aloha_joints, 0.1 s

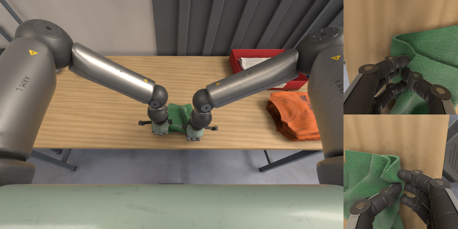R joints 95 21 -127 118 -56 -23 2, 431 -103 838, 20 1 -98, -98 1 -20, 2, tips 0 -7 143, 23 5 144, 0 12 147, -23 5 145. L joints 96 11 -127 109 -55 -17 5, 454 50 837, 19 0 -98, 98 -1 19, 1, tips 0 9 145, 23 4 143, 0 -9 148, -23 5 144. Torso joints 780. Base. Head 0 57. Camera 125 0 1493, 54 0 -84, 0 -100 0
[1.678, 0.186, -2.224, 1.908, -0.952, -0.293, 0.079, 0.01, 0.000, 0.009, 0.145, 0.023, 0.004, 0.143, 0.000, -0.009, 0.148, -0.023, 0.005, 0.144, 1.655, 0.361, -2.220, 2.051, -0.977, -0.401, 0.042, 0.02, 0.000, -0.007, 0.143, 0.023, 0.005, 0.144, 0.000, 0.012, 0.147, -0.023, 0.005, 0.145, 0.780, 0.000, 0.000, 0.000, 0.000, 1.000]

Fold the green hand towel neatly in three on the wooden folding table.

[1.678, 0.186, -2.224, 1.908, -0.952, -0.293, 0.079, 0.07, 0.000, 0.018, 0.144, 0.023, -0.018, 0.147, 0.000, -0.017, 0.147, -0.023, -0.015, 0.147, 1.655, 0.362, -2.220, 2.051, -0.977, -0.401, 0.041, 0.12, 0.000, -0.020, 0.144, 0.023, 0.019, 0.146, 0.000, 0.020, 0.146, -0.023, 0.019, 0.147, 0.780, 0.000, 0.000, 0.000, 0.000, 1.000]
